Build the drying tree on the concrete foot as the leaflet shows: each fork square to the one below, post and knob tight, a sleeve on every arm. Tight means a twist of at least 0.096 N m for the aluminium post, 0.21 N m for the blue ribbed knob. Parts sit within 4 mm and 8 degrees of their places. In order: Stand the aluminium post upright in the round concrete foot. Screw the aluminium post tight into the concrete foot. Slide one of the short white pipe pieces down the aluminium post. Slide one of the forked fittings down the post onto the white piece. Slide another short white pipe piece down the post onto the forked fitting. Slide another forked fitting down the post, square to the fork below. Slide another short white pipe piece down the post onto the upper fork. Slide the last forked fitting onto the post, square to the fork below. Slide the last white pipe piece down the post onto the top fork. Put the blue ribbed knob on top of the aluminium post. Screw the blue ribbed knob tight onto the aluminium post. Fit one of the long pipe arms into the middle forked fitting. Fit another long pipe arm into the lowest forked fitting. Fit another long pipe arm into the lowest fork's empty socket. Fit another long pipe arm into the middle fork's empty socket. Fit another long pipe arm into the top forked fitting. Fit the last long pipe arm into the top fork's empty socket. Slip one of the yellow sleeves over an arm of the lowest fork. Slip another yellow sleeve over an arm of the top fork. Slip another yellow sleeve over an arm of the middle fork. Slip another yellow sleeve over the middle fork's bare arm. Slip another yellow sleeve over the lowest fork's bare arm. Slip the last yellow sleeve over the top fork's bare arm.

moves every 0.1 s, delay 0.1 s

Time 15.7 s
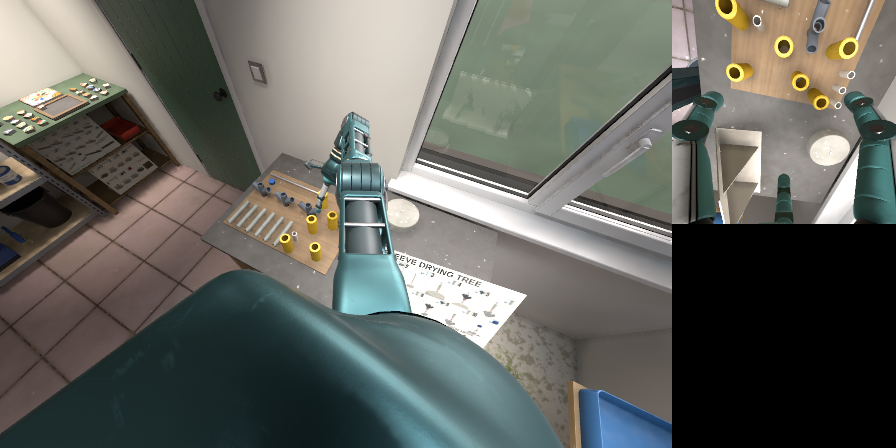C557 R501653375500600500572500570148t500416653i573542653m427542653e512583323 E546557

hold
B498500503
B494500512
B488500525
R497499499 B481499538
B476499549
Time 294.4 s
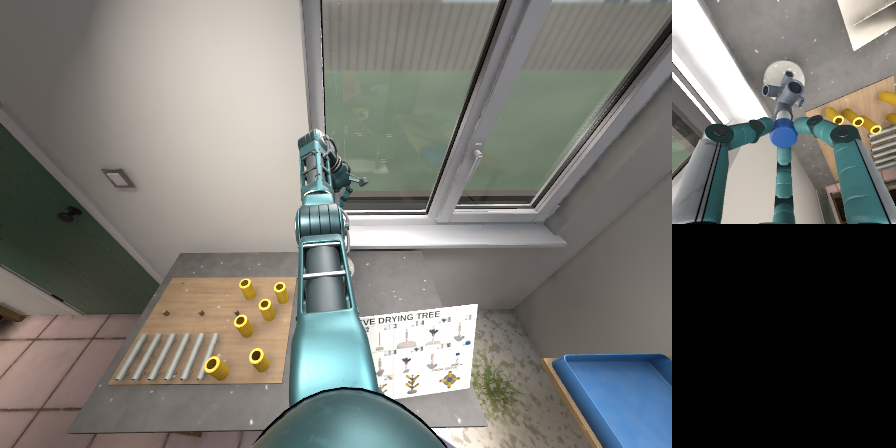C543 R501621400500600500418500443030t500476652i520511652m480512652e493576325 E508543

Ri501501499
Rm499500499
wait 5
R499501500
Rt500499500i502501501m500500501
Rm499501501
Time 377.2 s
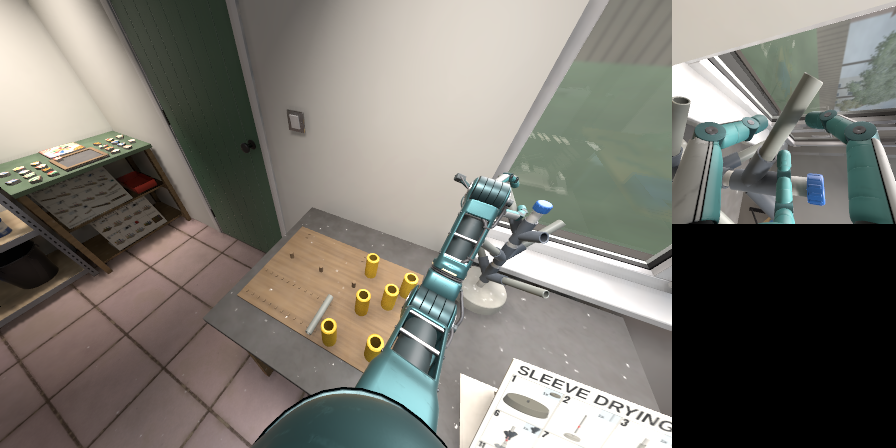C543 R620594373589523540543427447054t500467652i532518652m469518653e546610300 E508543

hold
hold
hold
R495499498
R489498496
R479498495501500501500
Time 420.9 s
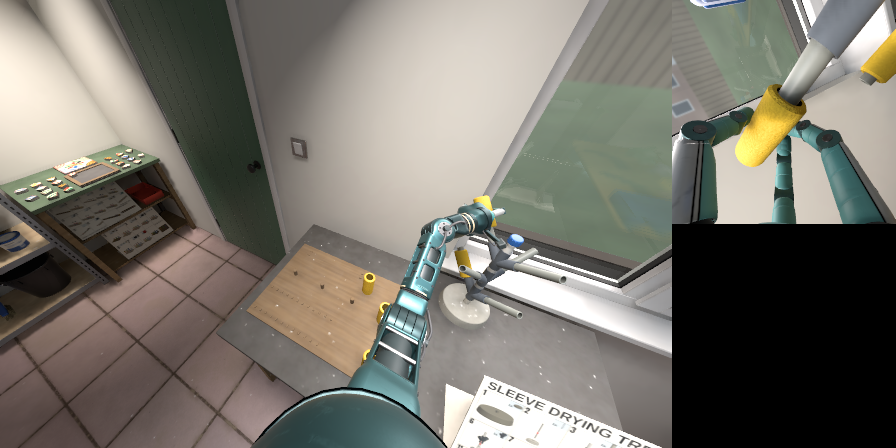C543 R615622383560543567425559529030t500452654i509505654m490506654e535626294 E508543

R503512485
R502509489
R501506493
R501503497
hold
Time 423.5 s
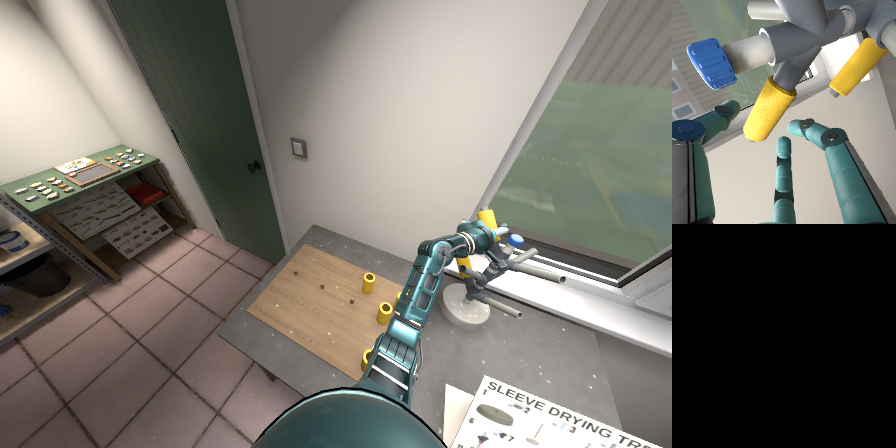C543 R606624369559545567423556531046t500436653i513507653m487507653e527637284 E508543

R450528505502503514500t500501500
R448535504501504514500
R448539501501504514500
R447540499501505513500
R447539498501506512500
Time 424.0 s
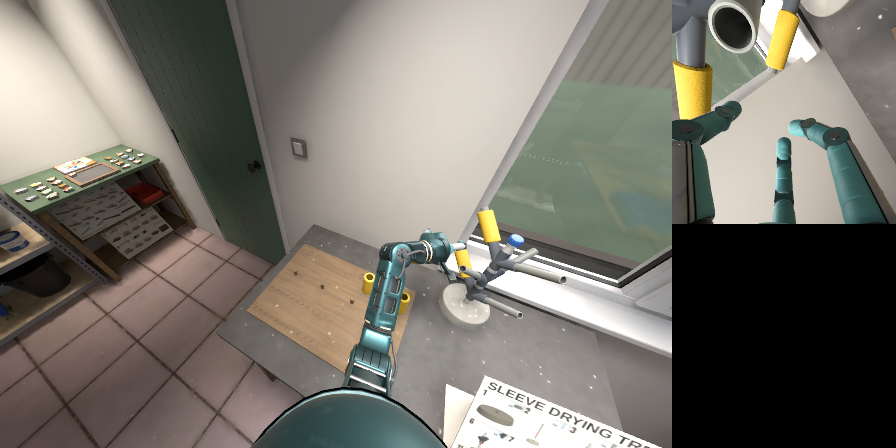C543 R578641370551556565414534538046t500437653i513508653m487508653e514642281 E508543

R447539498501506511500
R448539497501505510500
R446537496501505509500
R446535494501505509500
R445534493501505509500
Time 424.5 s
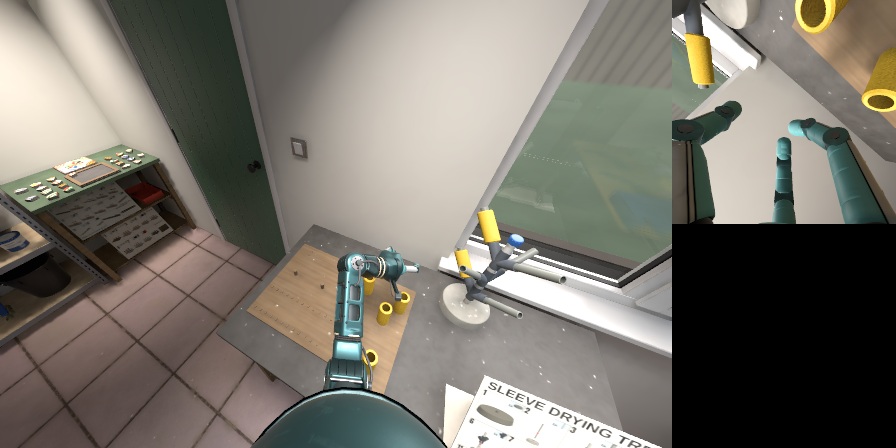C543 R548663368547563562414517548046t500437653i513508653m487508653e502645276 E508543

R447534493500505509500
R454535495500504509500
R463534497500504509500
R477528499500503507500
R488519500500502505500
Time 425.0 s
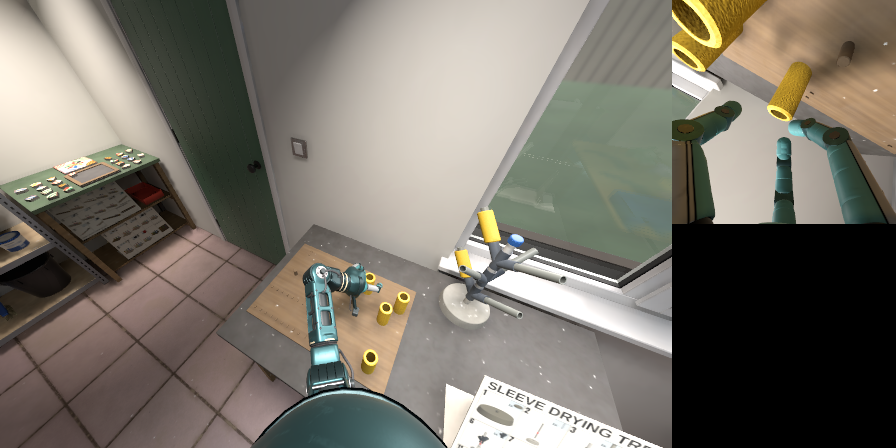C543 R523682365542569559417503556046t500437653i513508653m487508653e496645276 E508543

R495510500
R499503500
hold
hold
R502504503
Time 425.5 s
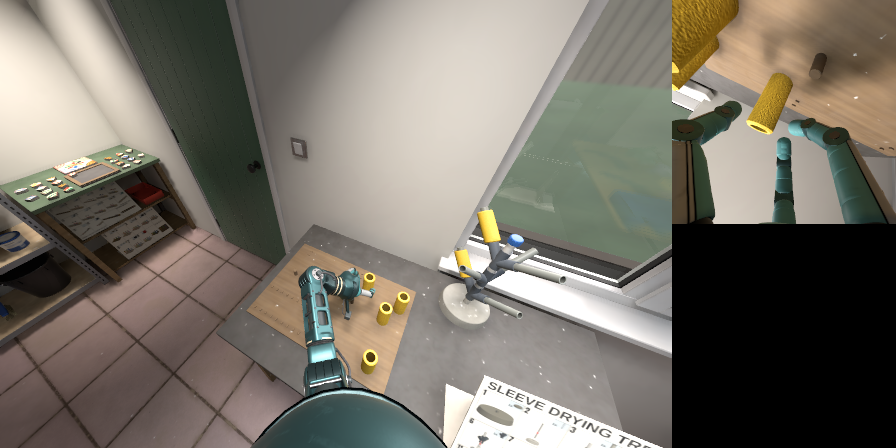C543 R521685365541571558418500557046t500437653i513508653m487508653e495645277 E508543

R505509506
R508513510
R509516514500500501500
R510518514
R510517513
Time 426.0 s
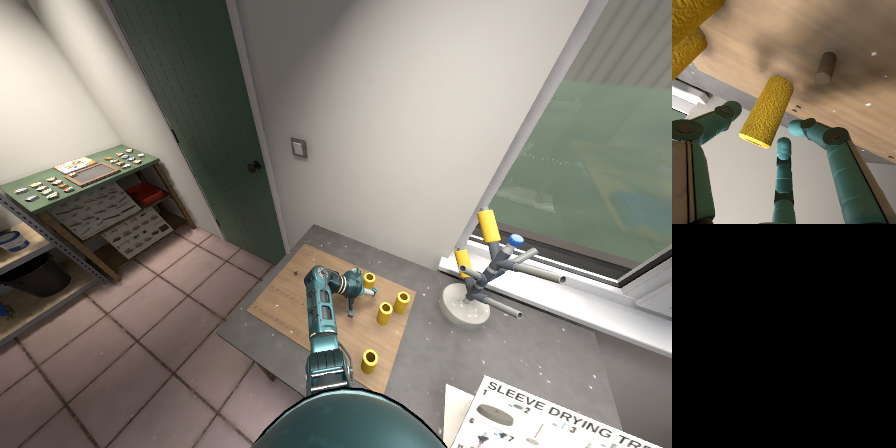C543 R525693371540571558418500557046t500437653i513508653m487508653e496642283 E508543

R508513511
R506509508
R503505504
hold
hold
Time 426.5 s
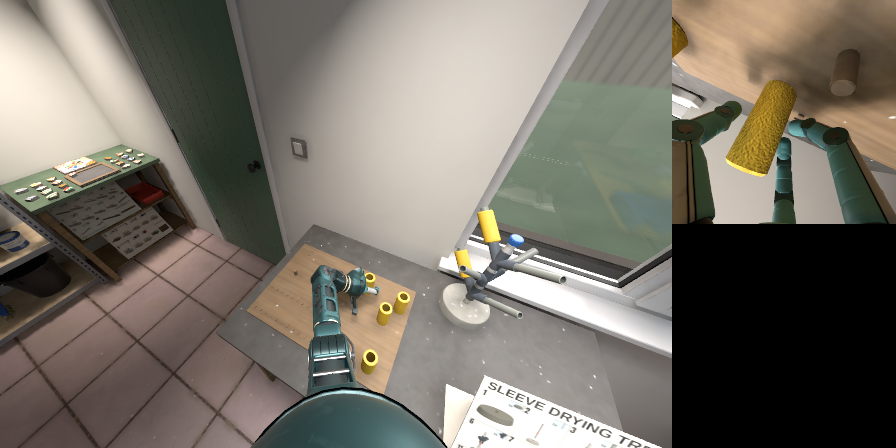C543 R528698374540571558418500557046t500437653i513508653m487508653e497639288 E508543

Rt500513500i494497500m506497500
R500500500t500521500
Rt500519500
Rt500517499i497498499
Rt500518498i495497497m504498498
Rt500519497i492495496m506497497
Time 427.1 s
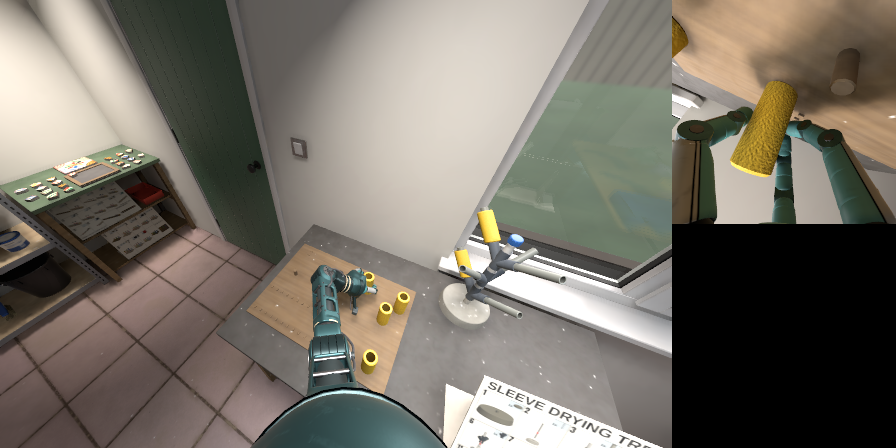C543 R528698374540571558418500557031t500452653i510506654m491505654e497639288 E508543

Ri489494494m508496496
Ri488493494m510495495
Ri488493493m511494494
Ri488493493m512493493
hold
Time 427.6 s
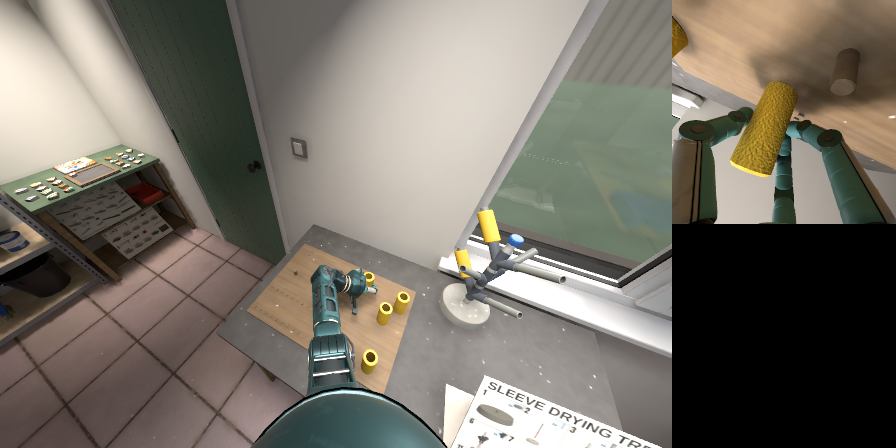C543 R528698374540571558418500557029t500452653i509505653m492505653e497639288 E508543

hold
R500496500
R501490500
R504482499501501498500
R510474497502502495500
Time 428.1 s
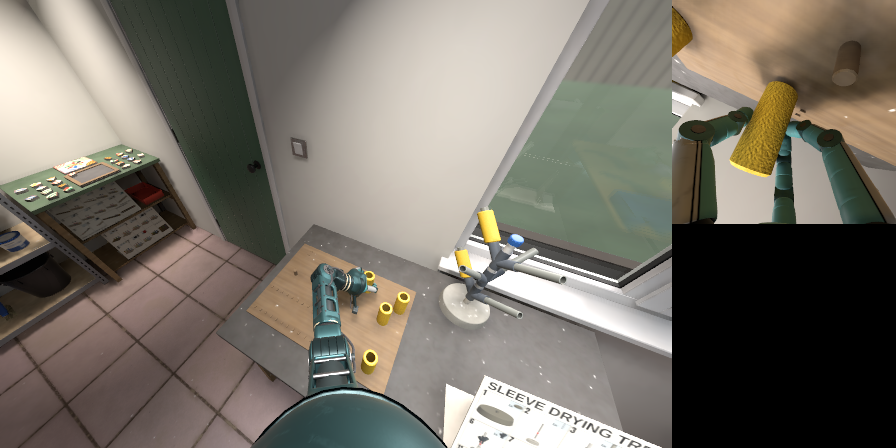C543 R529693374541570558418500558029t500452654i509505653m492505653e497640286 E508543

R518466492503503491500
R527460488505504488500
R532456485507505485500
R535455482507506484500
R535454480507507483500
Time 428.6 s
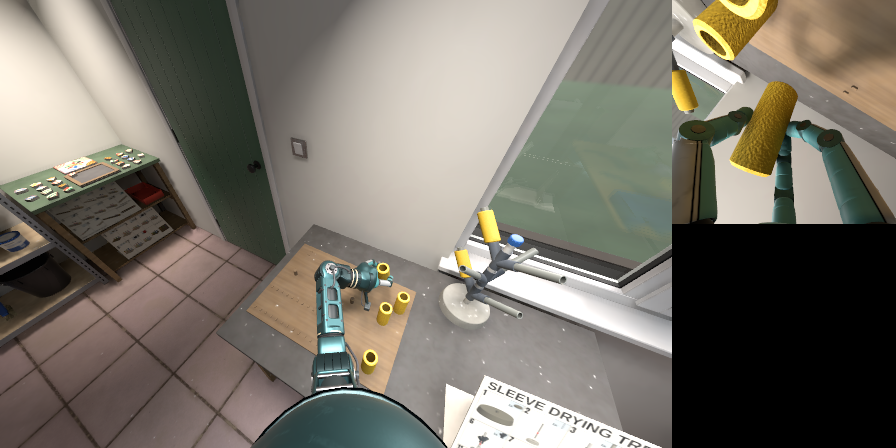C543 R543671367560553560424512564029t500452654i509505653m492505653e500644278 E508543

R533453479507507483500
R533453478507506484500
R532453478507506484500
R530453477507506484500
R528453478507506484500
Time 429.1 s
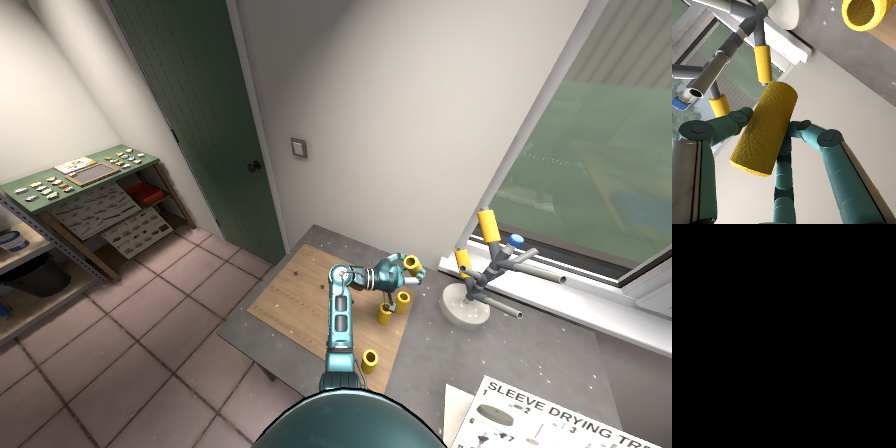C543 R562644355578525557438524574029t500452654i509505653m492505653e503648271 E508543

R528457480506505486500
R528464482505503488500
R527478486504503491500
R523491491502502495500
R516499497501501497500
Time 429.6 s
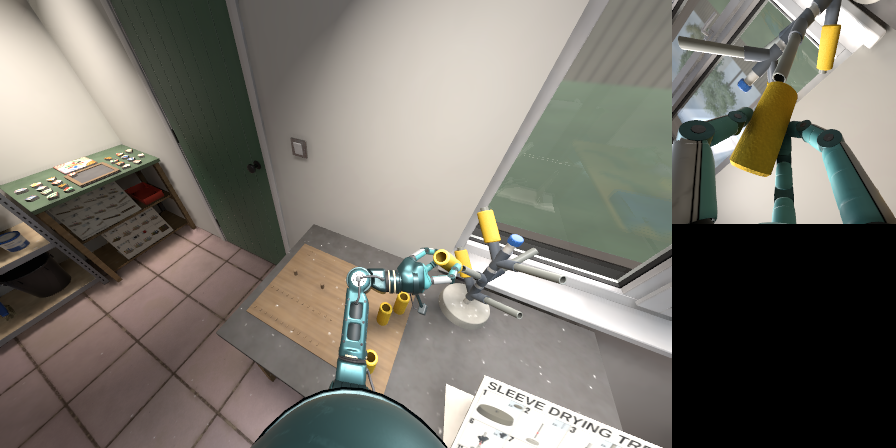C543 R576628346584505553448529580029t500452654i509505653m492505653e507649268 E508543

R508503500
R503503501
hold
hold
hold
R500502500501500498500
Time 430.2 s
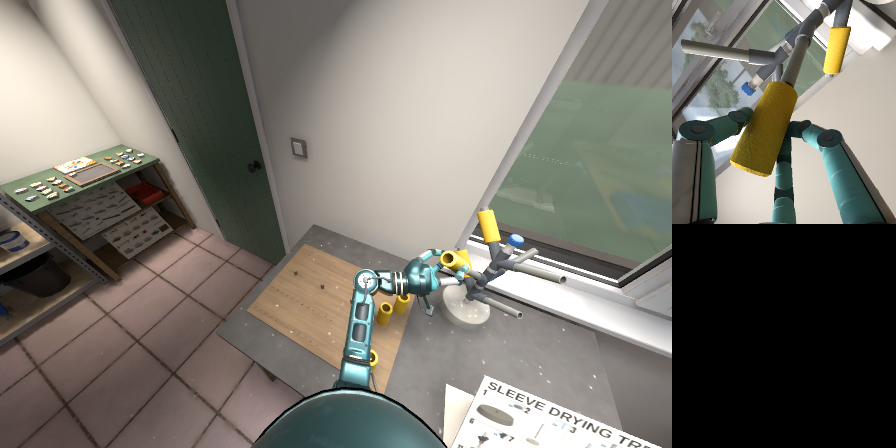C543 R579629346585504553448529580029t500452654i509505653m492505653e508649268 E508543

R500504500503500495500
R502505501
R504505501
R508507502
R512510503
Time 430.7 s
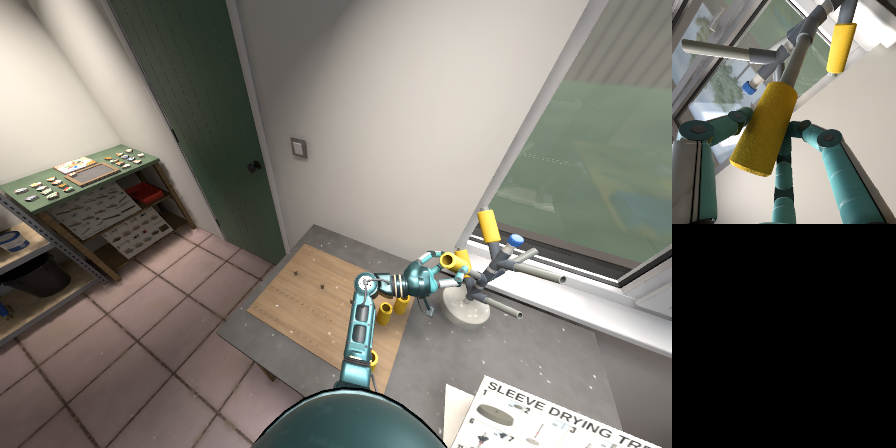C543 R580631347585499553450530581029t500452654i509505653m492505653e508649267 E508543

R516514504
R519516505
R520518506
R521519506
R521518506
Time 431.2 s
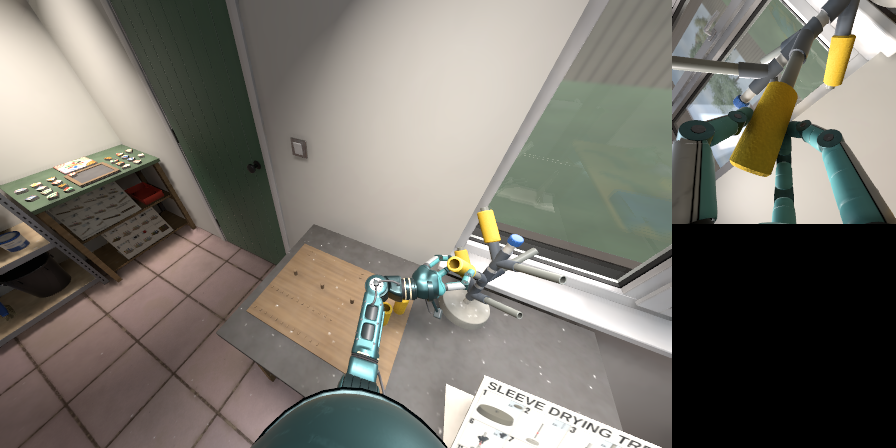C543 R590639349585498553450530581029t500452654i509505653m492505653e512647271 E508543

R520517505
R517515504
R514513503
R510508503
R507505502
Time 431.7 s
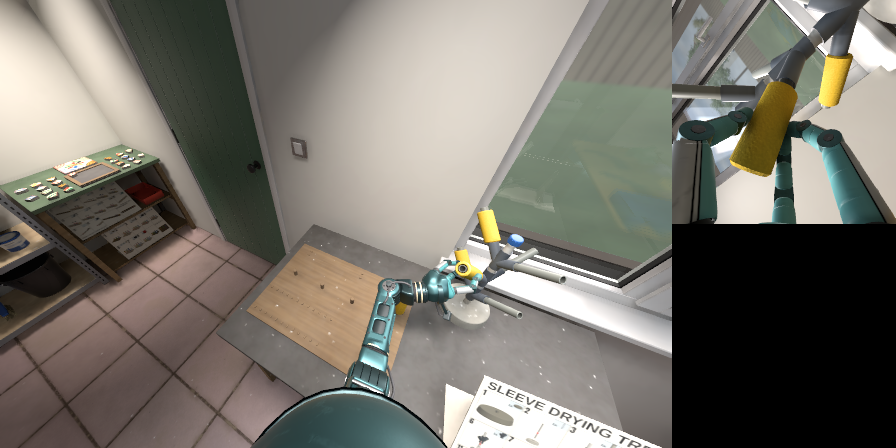C543 R599648352585498553450530581029t500452654i509505653m492505653e517644275 E508543

R503503501
hold
hold
Rt500493500i504503500m494503500
Rt500480499i506503500
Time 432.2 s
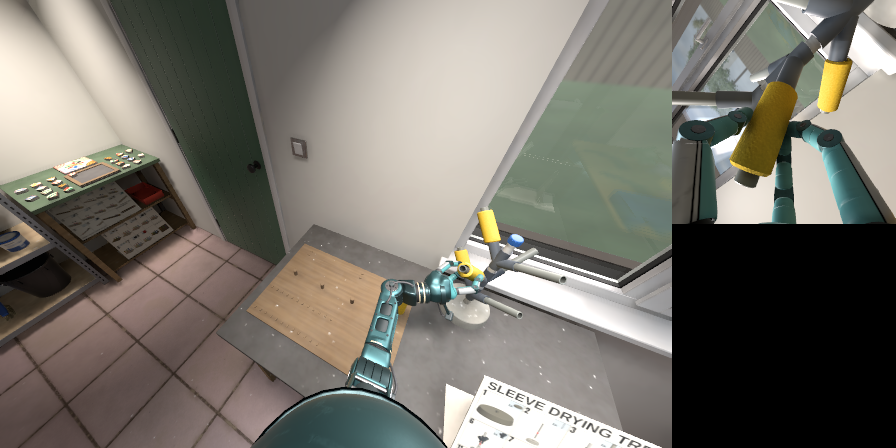C543 R601649352585499553450530581029t500452654i509505653m492505653e517644276 E508543

Rt500480499m494503500
Rt500482497m495503500
Rt500497499i501500500m499501500
Rt500504500
Rt500507501
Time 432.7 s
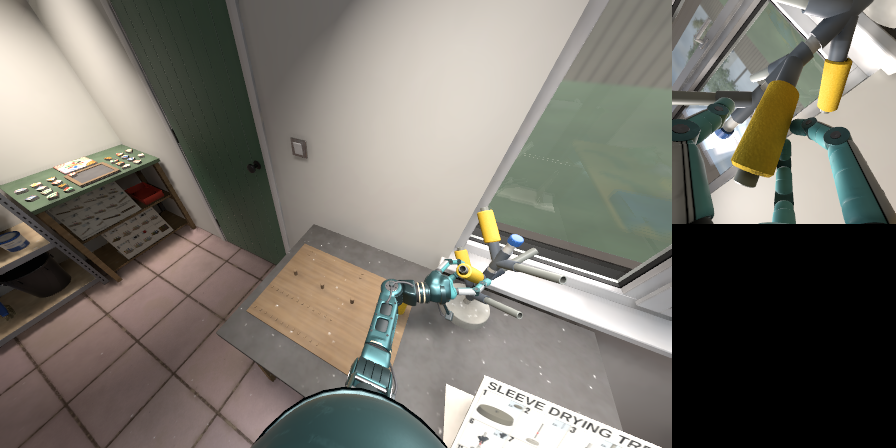C543 R601649352585499553450530581052t500430652i515508653m486508653e517644276 E508543

hold
hold
R496500497t500501500i499500499
R490500494t500501500
R481501490499499499500
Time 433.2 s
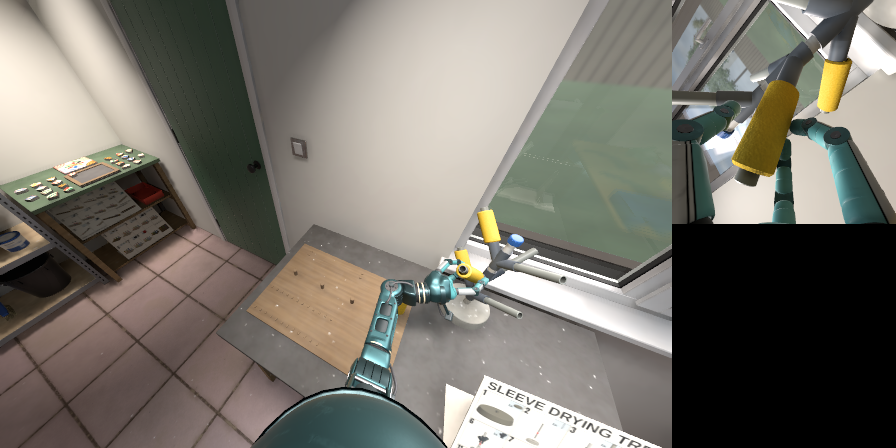C543 R599649351585499553450530581048t500436652i514508653m486508653e516645274 E508543

R473501487498499499500
R463503490495497499500
R455507496491495497500
R447511504485492494500
R441514510480489493500
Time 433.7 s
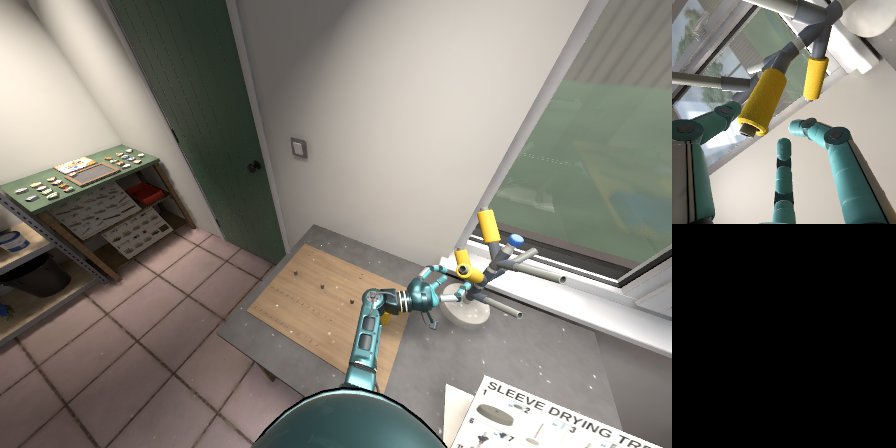C543 R580651348581502558446540574047t500436652i514508652m486508653e507650262 E508543

R438515509479488492500
R436516505479488490500
R435516500480488489500
R435516496481487488500
R436516492482486487500
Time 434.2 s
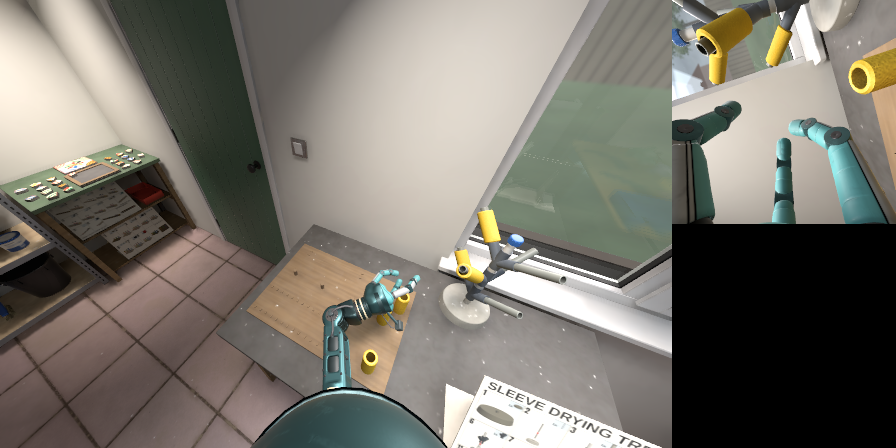C543 R545660350569515571444573539047t500436652i514508652m486508653e501653250 E508543

R436517489482486487500
R437516486482486486500
R437515484483484484500
R438515482484483483500
R438515480484482481500
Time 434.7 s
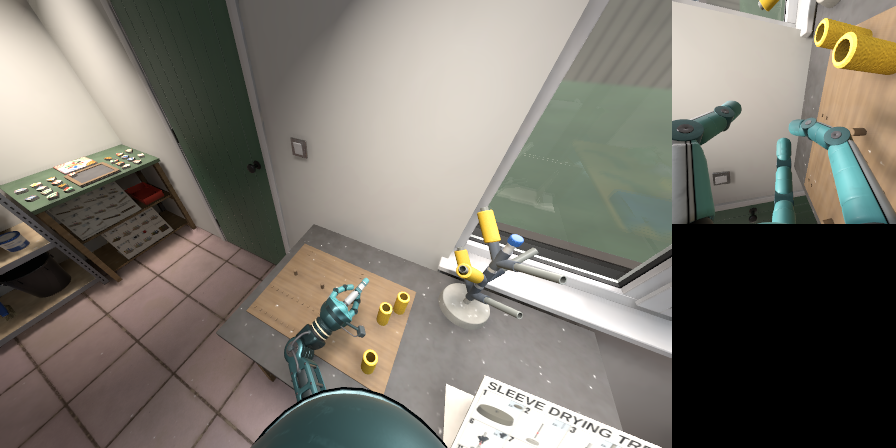C543 R509669343554523581462593498047t500436652i514508652m486508653e502653240 E508543

R439516477485482480500
R440515474487481479500
R441515472488480477500
R443515469489480476500
R445514466491479476500
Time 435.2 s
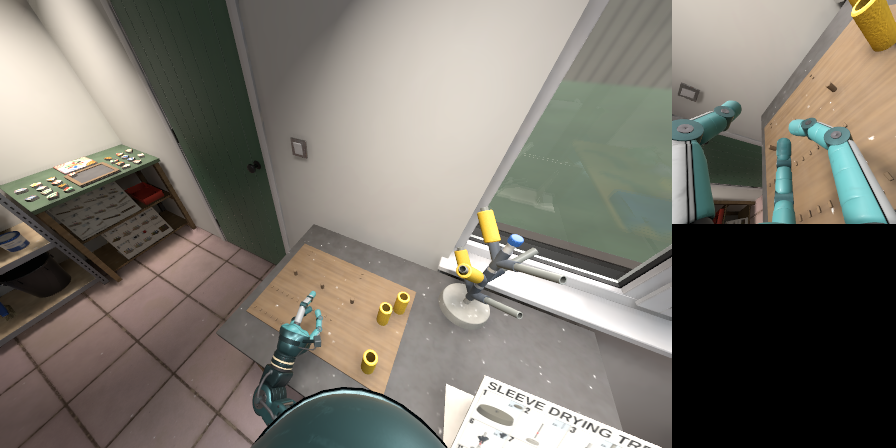C543 R475677329535527590508595468047t500436652i514508652m486508653e507653237 E508543

R445514464492479475500
R447514461495478475500
R448513459497478475500
R450513457499478474500
R451512456500477474500
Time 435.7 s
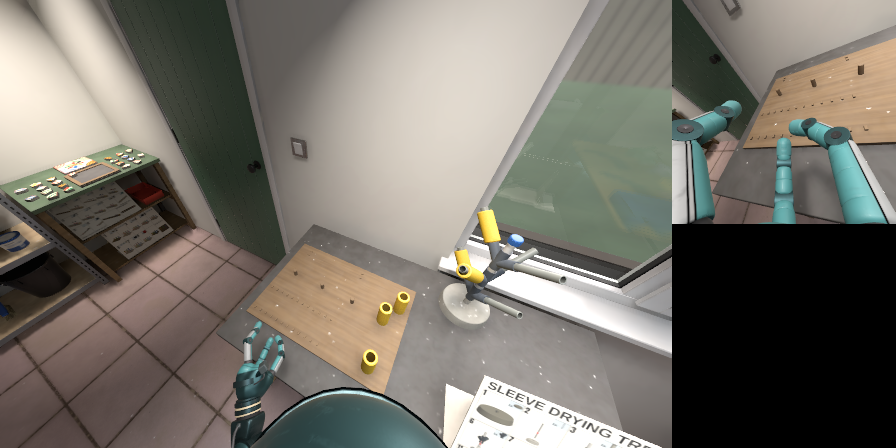C543 R446683308511525596562574474047t500436652i514508652m486508653e509653239 E508543

R452511454502477475500
R455509453504478476500
R460508453506479478500
R466507457506481482500
R475506467505485487500
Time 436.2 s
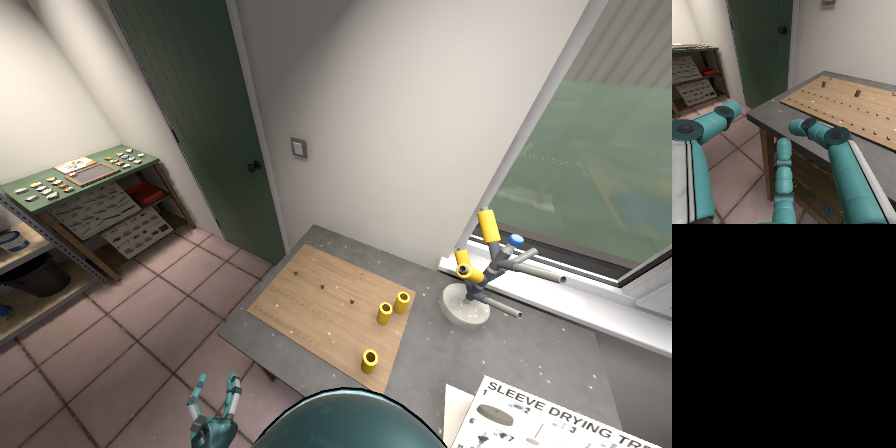C543 R421688283481518597592539511047t500436652i514508652m486508653e505653241 E508543

R484503479503490492500
R492502490501495496500
hold
hold
hold
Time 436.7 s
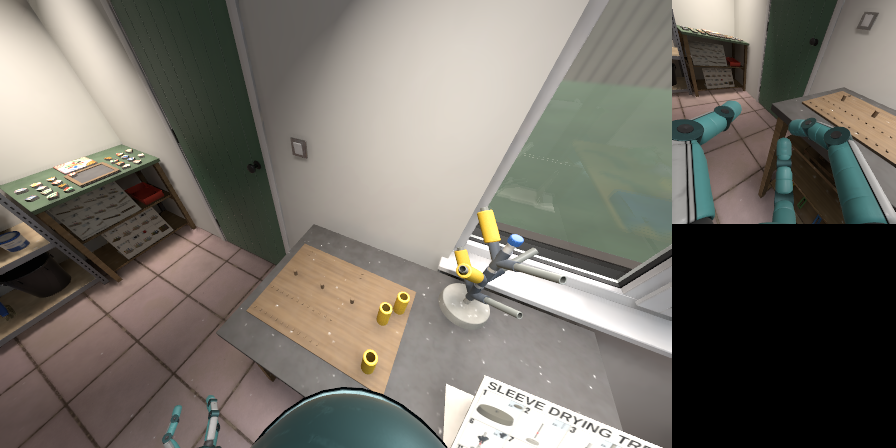C543 R415689275471516594593528524047t500436652i514508652m486508653e504653241 E508543

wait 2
B496500494
B488500485
B479500473
B471501463
R500499497 B463501454
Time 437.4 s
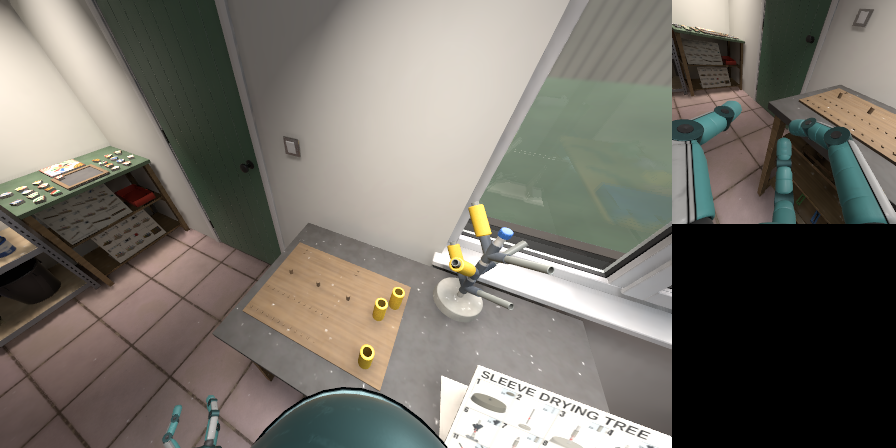C544 R415689274471517594593528524047t500436652i514508652m486508653e504653237 E508543

B456502446
R500500499 B451503438
R500500500 B446503432
R500500500 B442504429
B440504424
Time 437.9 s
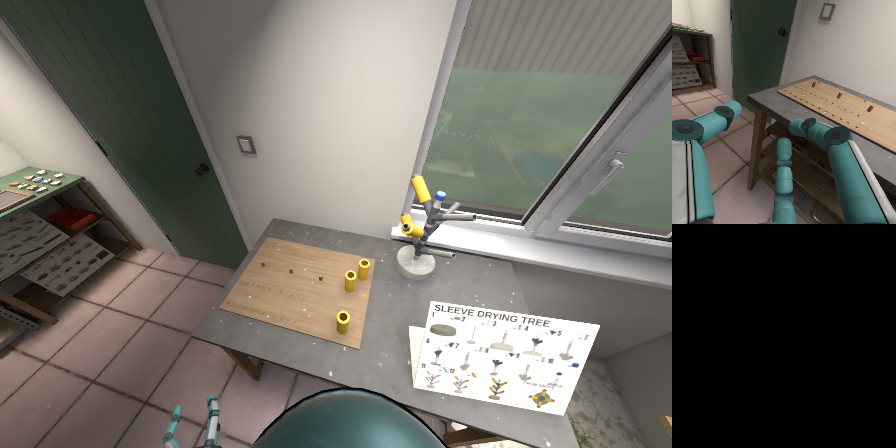C543 R415689275471517594593528524047t500436652i514508652m486508653e504653237 E508543

B439504423
B439504424
B440505424
B443504428
B447504434
